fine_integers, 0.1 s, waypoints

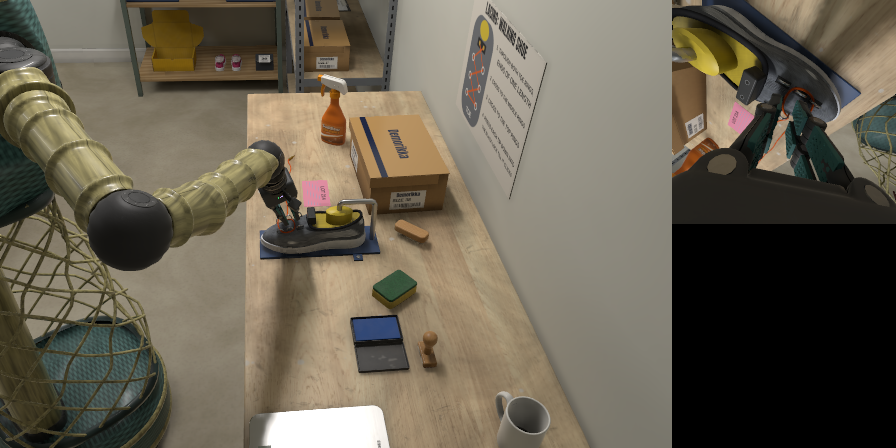R 524 -475 111, 38 16 -91, -89 34 -31, 17. Base. Camera -181 -1414 1032, 53 57 -63, 75 -66 4
52431,-47471,11110,-15882,22051,-1303,1701,0,0,0

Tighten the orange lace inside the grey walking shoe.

53277,-47415,10310,-14683,22805,-1076,1401,-50,-14,0
